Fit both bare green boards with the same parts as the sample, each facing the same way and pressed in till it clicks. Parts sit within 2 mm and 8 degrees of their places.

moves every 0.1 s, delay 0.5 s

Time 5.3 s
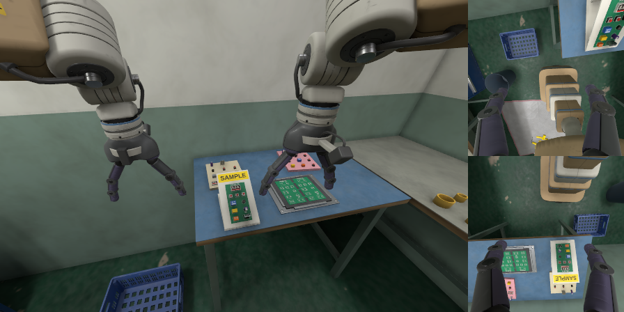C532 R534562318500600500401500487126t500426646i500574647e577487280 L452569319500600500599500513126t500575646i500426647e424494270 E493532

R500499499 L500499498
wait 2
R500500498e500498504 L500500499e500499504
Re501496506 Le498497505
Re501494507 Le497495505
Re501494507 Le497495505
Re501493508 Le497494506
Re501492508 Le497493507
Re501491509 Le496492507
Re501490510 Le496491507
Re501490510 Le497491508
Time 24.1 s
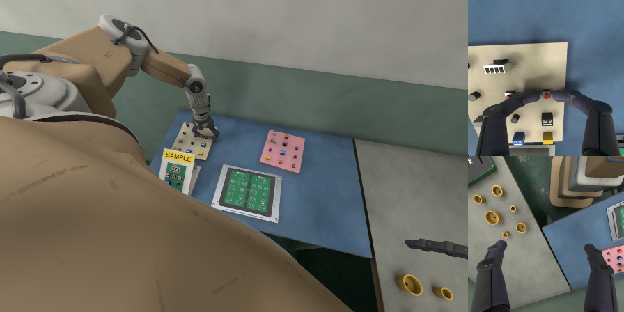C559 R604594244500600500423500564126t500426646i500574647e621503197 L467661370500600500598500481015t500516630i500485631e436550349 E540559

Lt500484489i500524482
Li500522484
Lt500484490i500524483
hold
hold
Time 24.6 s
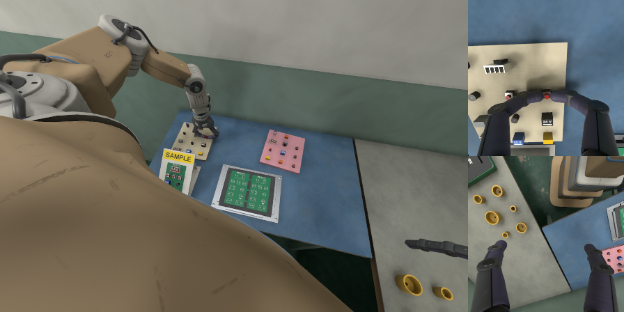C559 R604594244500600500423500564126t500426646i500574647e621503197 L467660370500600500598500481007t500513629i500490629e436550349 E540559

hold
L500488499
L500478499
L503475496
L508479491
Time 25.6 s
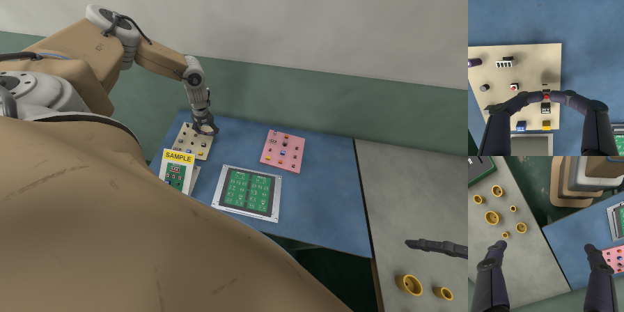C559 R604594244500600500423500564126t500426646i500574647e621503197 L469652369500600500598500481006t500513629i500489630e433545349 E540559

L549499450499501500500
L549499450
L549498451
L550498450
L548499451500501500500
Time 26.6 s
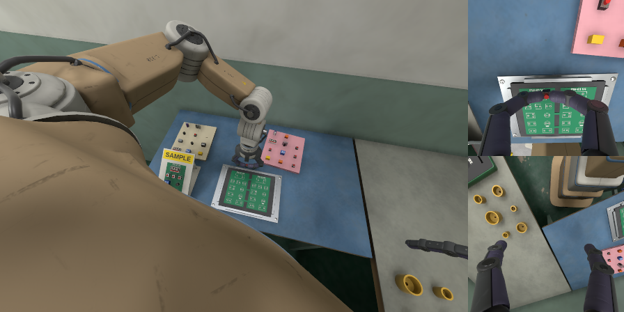C559 R604594244500600500423500564126t500426646i500574647e620503197 L518651322499600500598500479006t500513629i500489630e478552343 E540559

L501512498
L499507500
hold
hold
hold
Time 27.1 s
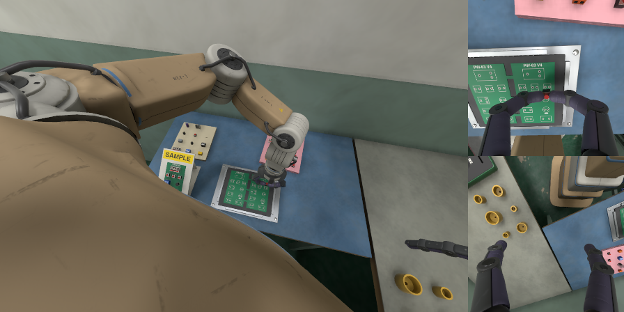C559 R604594244500600500423500564126t500426646i500574647e620503197 L532656309499600500598501479006t500513629i500490630e493557332 E540559

hold
hold
L497499501
hold
hold
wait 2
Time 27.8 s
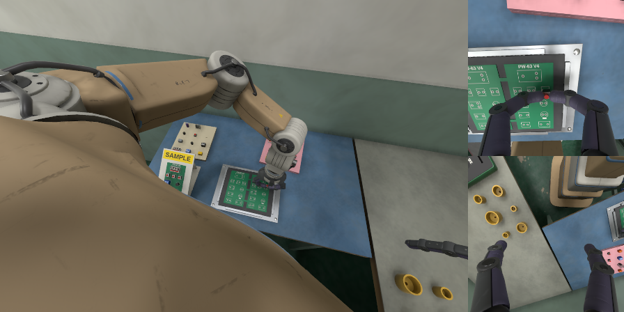C559 R604594244500600500423500564126t500426646i500574647e620503197 L532658309500600500598500479006t500513629i500490630e493558331 E540559

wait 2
L498499499
L498500497500501500500
hold
L499501499
L499502500
L498502500
L498502500
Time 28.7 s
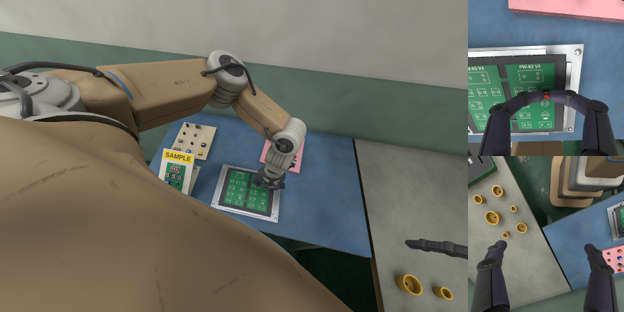C559 R604594244500600500423500564126t500426646i500574647e620503197 L531658308500600500598500479006t500513629i500490630e493558331 E540559

L499502500
L499501499
hold
hold
hold
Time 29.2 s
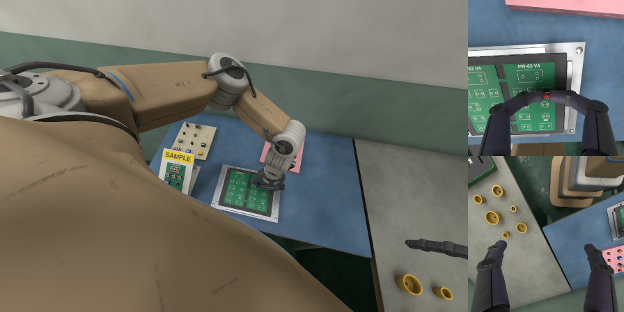C559 R604594244500600500423500564126t500426646i500574647e620503197 L531659308500600500598500478006t500513629i500490630e493559331 E540559

L499502500
L499504500
L498506500t500485491i500525480
L498507500
hold
Lt500485491i500525483
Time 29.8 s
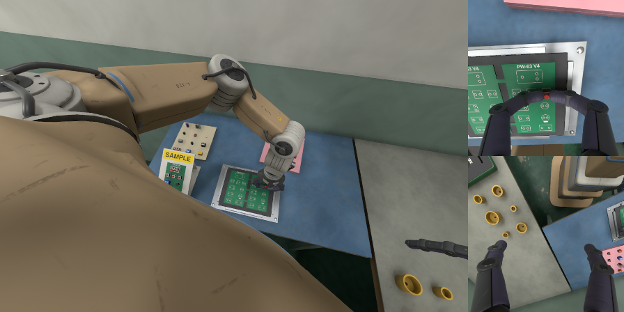C559 R604594244500600500423500564126t500426646i500574647e620503197 L531660308500600500598500478006t500512629i500489630e493560330 E540559

L498502500
L498499500
L498499500
hold
hold
L499499500t500492495i500514492
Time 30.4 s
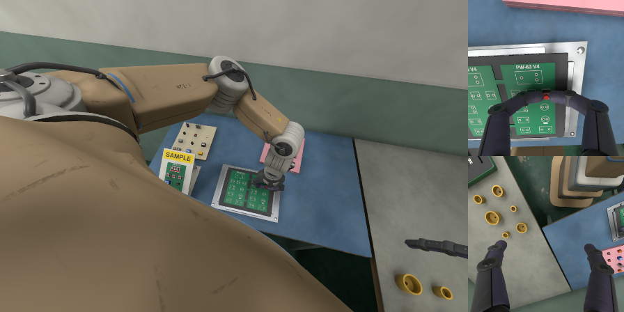C559 R604594244500600500423500564126t500426646i500574647e620503197 L532661308500600500598500478007t500512628i500489629e493560330 E540559

Lt500500499i500501500
Lt500502500i500498500
Lt500504500i500496500
Lt500504500i500496500
Li500497500
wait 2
L498498500
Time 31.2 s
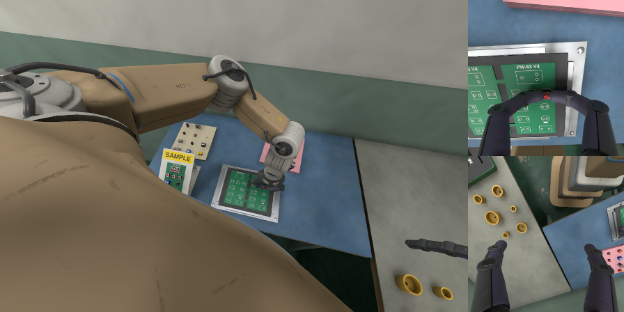C559 R604594244500600500423500564126t500426646i500574647e620503197 L531660308500600500598500478009t500514629i500488630e493560330 E540559

hold
L499492500i500499500
L499482500t500500501
L497476501i500498500
L493477504i500499501
L484483511
L472491522
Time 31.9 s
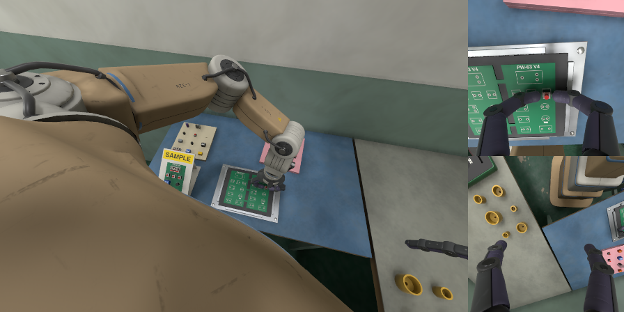C559 R604594244500600500423500564126t500426646i500574647e620503197 L531660308500600500598500478016t500518629i500484630e493559331 E540559

L461497532
L452499540500499500500
L449500542
L447500543
L448499543
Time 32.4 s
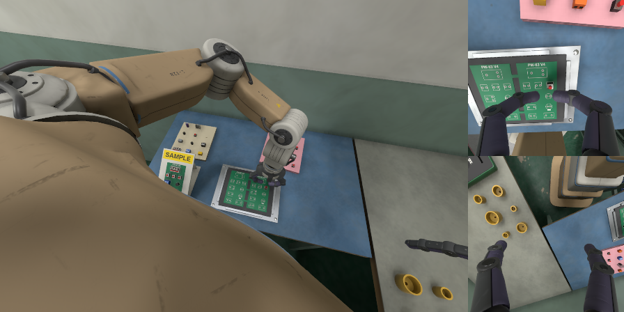C559 R604594244500600500423500564126t500426646i500574647e620503197 L527650312500600500598500478018t500518630i500483631e486553338 E540559

L448498543e447489509
L447499544e448489504
L447499544e450490500
L447499543501499500500e456491497
L447499543
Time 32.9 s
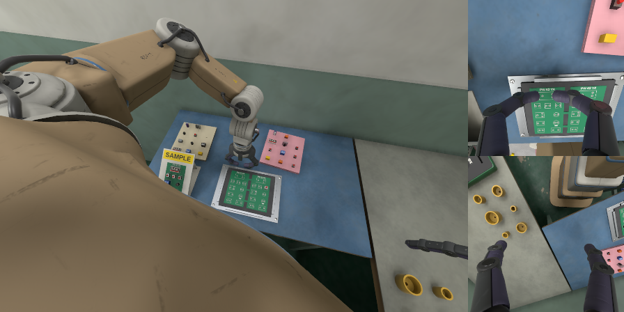C559 R604594244500600500423500564126t500426646i500574647e620503197 L502650333500600500598500479018t500518630i500483631e457549349 E540559

L450498541
L453498539
L463500530
L475502520
L486502511
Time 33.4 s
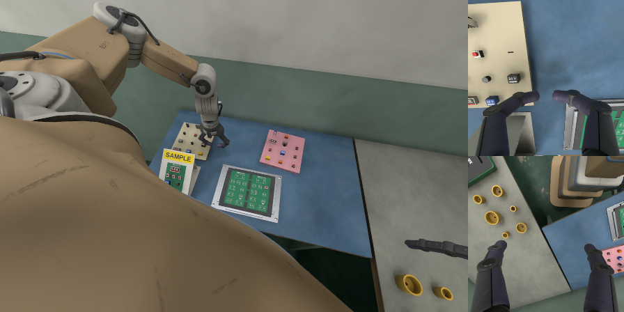C559 R604594244500600500423500564126t500426646i500574647e621503196 L474650356500600500598500480018t500518630i500483631e431543349 E540559

hold
L499499499
hold
hold
hold
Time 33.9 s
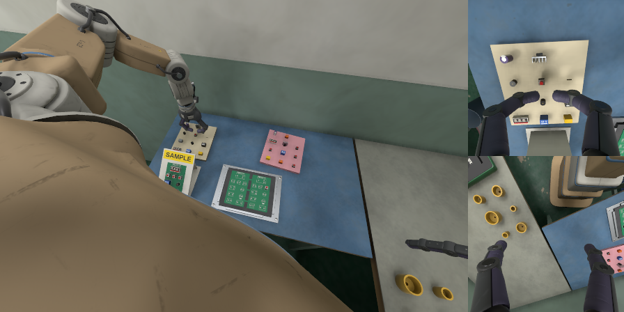C559 R605594244500600500423500564126t500426646i500574647e621503197 L454651373500600500598500480018t500518630i500483631e424543346 E540559

hold
L502498498
hold
L501498498
hold
hold
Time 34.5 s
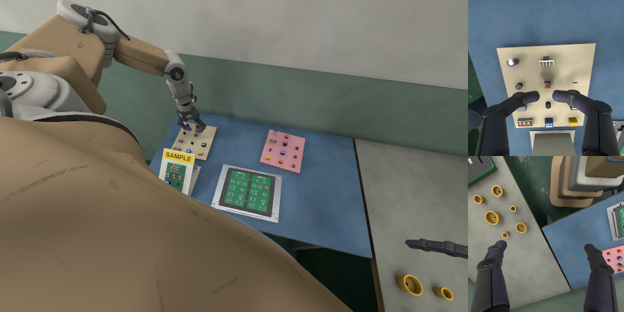C559 R604594244500600500423500564126t500426646i500574647e621503197 L453651373500600500598500480018t500518630i500483631e423543346 E540559

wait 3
L500506499500499500500
L500514499500498500500
L500517499
L500515499
L500510498500500500500
L500505498
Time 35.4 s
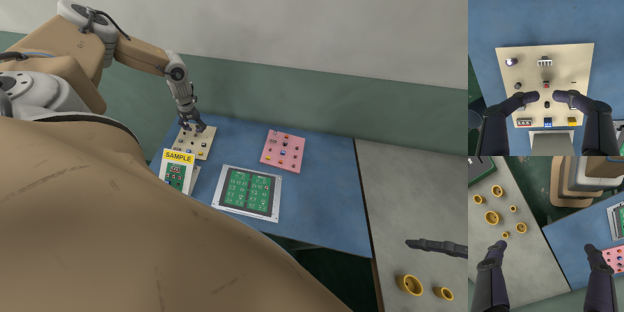C559 R604594244500600500423500564126t500426646i500574647e621503197 L454652373500600500598500480018t500518630i500483631e424544347 E540559

L500501499
hold
hold
Lt500495501i500505500
hold
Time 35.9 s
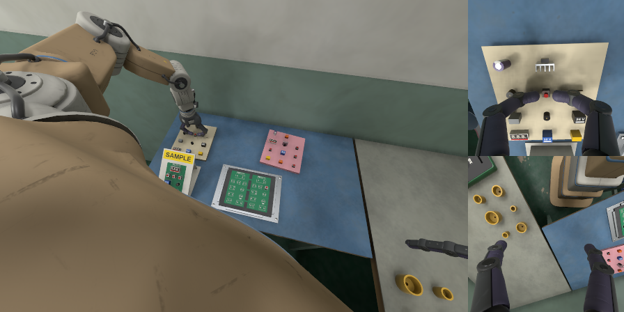C559 R604594244500600500423500564126t500426646i500574647e621503196 L454660373500600500598500482018t500518630i500483631e428548347 E540559

Li500505500
Lt500496500i500505500
Lt500499498i500505497
Lt500492494i500515491
Lt500487489i500523483
Lt500485489i500524482
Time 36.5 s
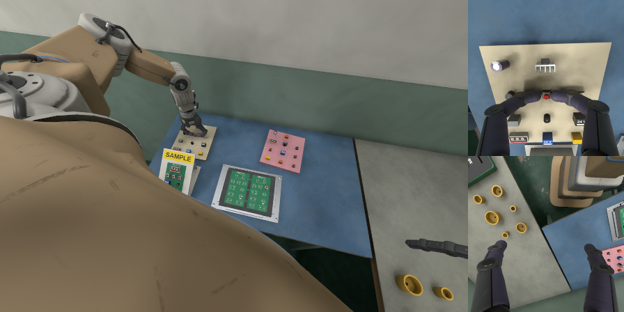C559 R604594244500600500423500564126t500426646i500574647e621503197 L454660373500600500598500482010t500514631i500486631e428549347 E540559

Lt500484489i500525482
hold
hold
L500488498
L500478498
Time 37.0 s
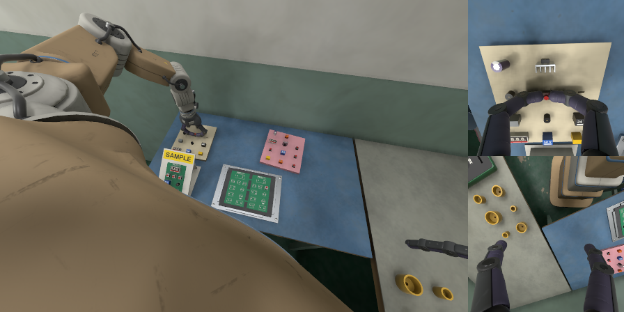C559 R604594244500600500423500564126t500426646i500574647e621503197 L454660373500600500598500482006t500512629i500489630e428549347 E540559

L503475496
L507478491
L517486481
L527494470
L536498460
L542499453500501500500
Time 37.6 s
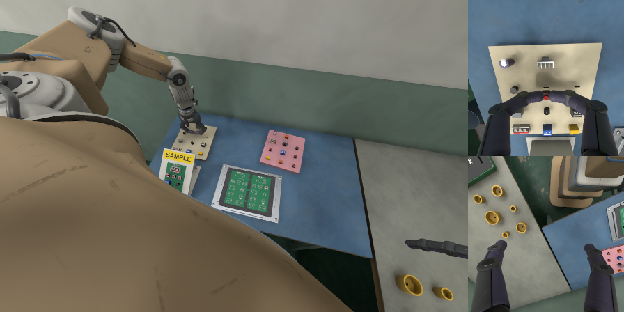C559 R604594244500600500423500564126t500426646i500574647e621503197 L454654373500600500598500482006t500512629i500489630e424545347 E540559

L543499452
L544499451499501500500
L544498451
L544499451
L543499452
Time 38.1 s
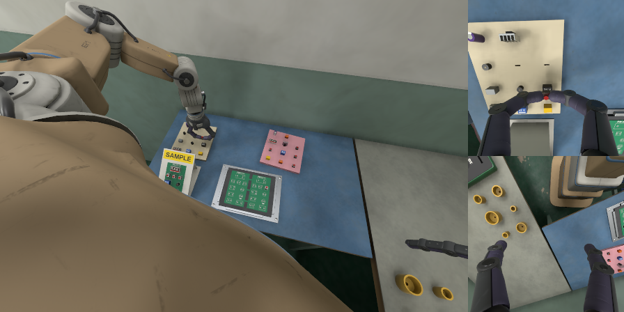C559 R604594244500600500423500564126t500426646i500574647e621503197 L470650357500600501598500481006t500512629i500489630e429545348 E540559

L542499453499501500500
L540498455
L534500460
L526506470500500499500
L516513481
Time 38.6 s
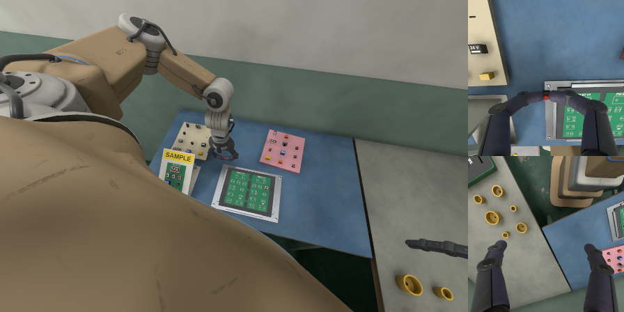C559 R604594244500600500423500564126t500426646i500574647e620503197 L493651331500600500598500480006t500512629i500489630e453551350 E540559

L506515491
L501512498
L499507500
hold
hold
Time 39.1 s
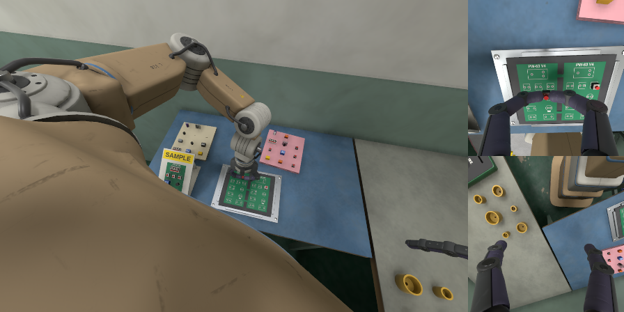C559 R604594244500600500423500564126t500426646i500574647e620503197 L510653313500600500598500479006t500512629i500489630e474557343 E540559

hold
hold
hold
L498499501
hold
hold
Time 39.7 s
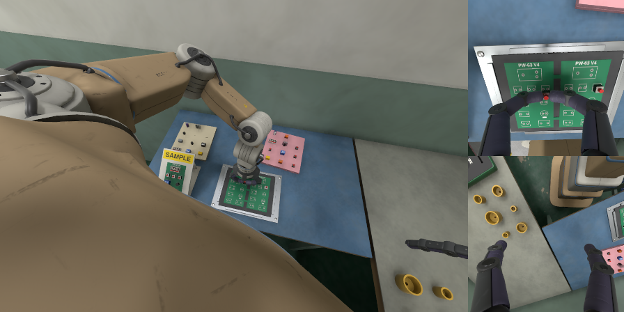C559 R604594244500600500423500564126t500426646i500574647e620503197 L510657313500600500598500479006t500512629i500489630e475560342 E540559

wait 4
L499500499
L499502500500501500500
L499503500e504499498
L499503500
L499502500
L498502499
L498501499
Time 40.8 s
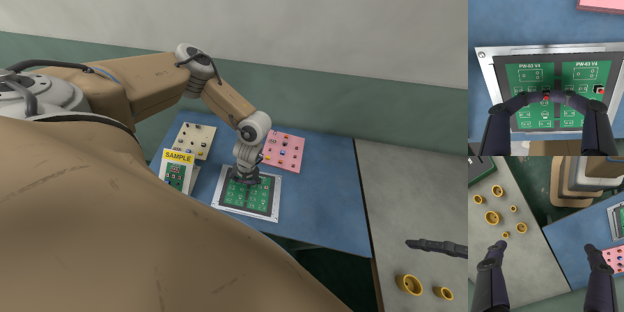C559 R604594244500600500423500564126t500426646i500574647e620503197 L510658313500600500598500479006t500512629i500489630e474560342 E540559

hold
hold
L499502500
L499504500
L499505500
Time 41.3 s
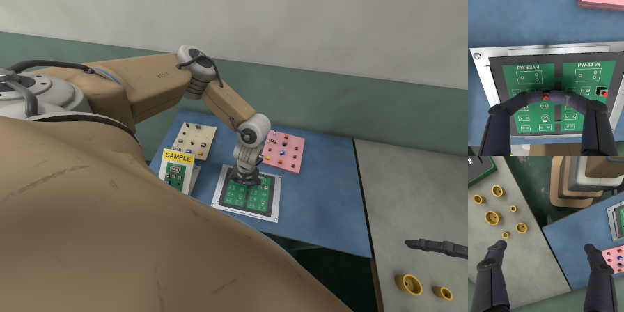C559 R604595244500600500423500564126t500426646i500574647e620503197 L510660313500600500598500478006t500512629i500489630e475561342 E540559

L499506500t500485491i500525481
L499506500
L499505500
L499502500t500484490i500525483
L499499500
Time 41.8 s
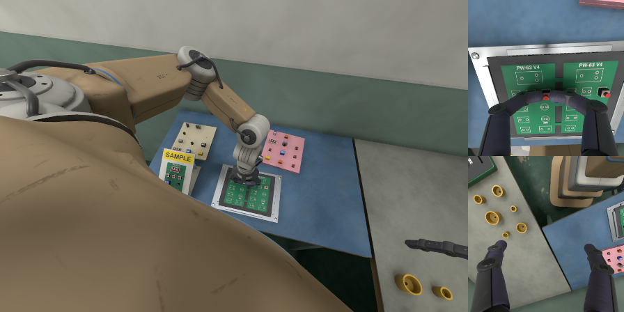C559 R604595244500600500423500564126t500426646i500574647e620503197 L510661313500600500598500479006t500512629i500489630e475561342 E540559

L499498500
hold
hold
Lt500492495i500514492
Lt500500499i500501500
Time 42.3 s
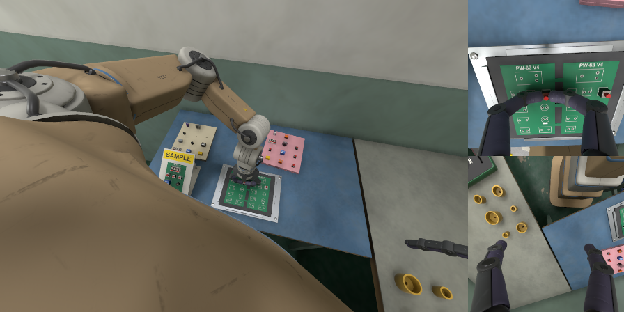C559 R604595244500600500423500564126t500426646i500574647e620503197 L510661313500600500598500478006t500512629i500489630e475561342 E540559

Lt500502500i500498500
Lt500504500i500496500
Lt500504500i500496500
hold
Li500498500
Li500498500
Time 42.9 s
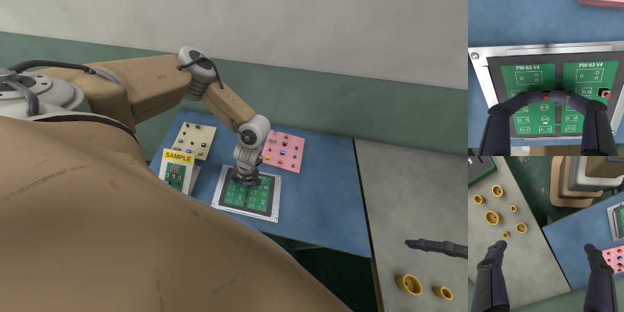C559 R604594244500600500423500564126t500426646i500574647e620503197 L510661313500600500598500479007t500513629i500488630e475561341 E540559

hold
hold
L499493499
L498482499
L497476501
L494476504
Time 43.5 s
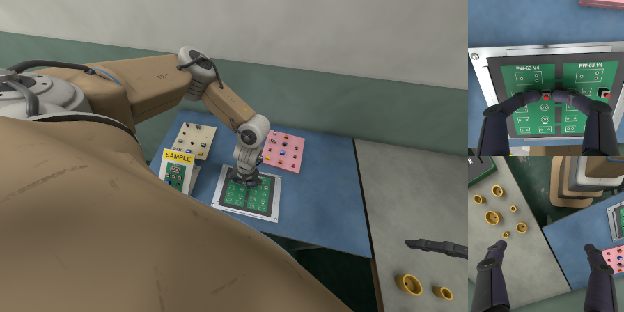C559 R604595244500600500423500564126t500426646i500574647e620503197 L510661313500600500598500479017t500517629i500484630e475561341 E540559

L487482511t500501501i500499501
L476492521
L465498530
L457499538
L453499541
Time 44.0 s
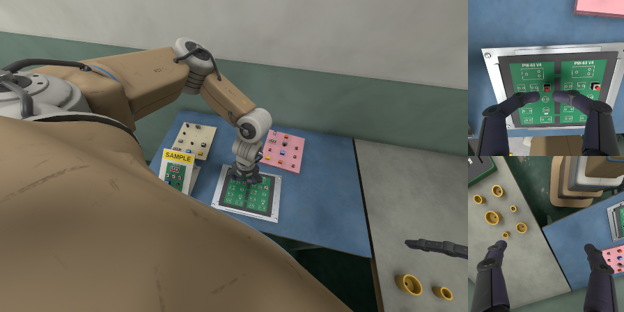C559 R604595244500600500423500564126t500426646i500574647e620503197 L509652314501600500598499479017t500517629i500483630e473556344 E540559

L452499541501499501500
L452499542
L453499541
L454499541e459487494
L453499542
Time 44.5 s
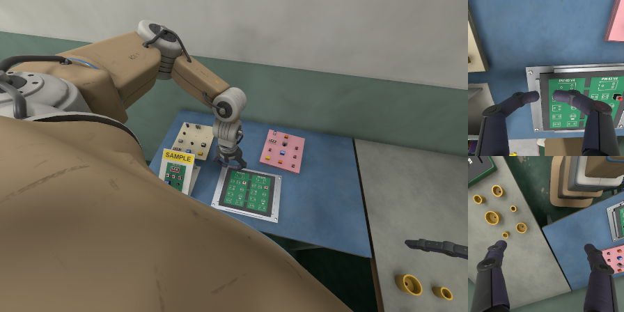C559 R604594244500600500423500564126t500426646i500574647e621503197 L491650330500600499598499479019t500518630i500483631e450551350 E540559

L454498541
L454498540
L454499540
L457499537
L467499529
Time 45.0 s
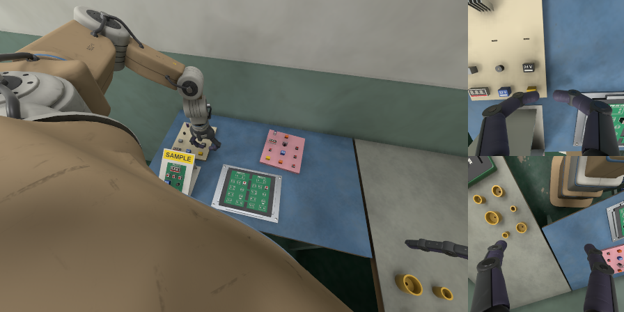C559 R604594244500600500423500564126t500426646i500574647e621503197 L466650353500600500598500480019t500518630i500482631e425545347 E540559

L477501520
L488502510
L496501503
L499499499
hold
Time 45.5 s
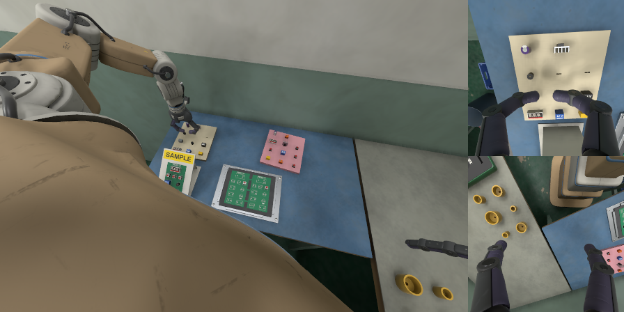C559 R605594244500600500423500564126t500426646i500574647e621503197 L443650373500600499598500480019t500518630i500482631e416543343 E540559

hold
hold
hold
L502498498
hold
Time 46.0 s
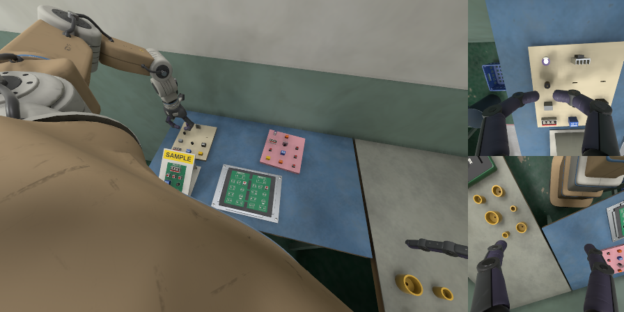C559 R605594244500600500423500564126t500426646i500574647e621503197 L440652376500600500598500480019t500518630i500482631e416544343 E540559

L501498498
hold
hold
hold
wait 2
L500506498500499500500
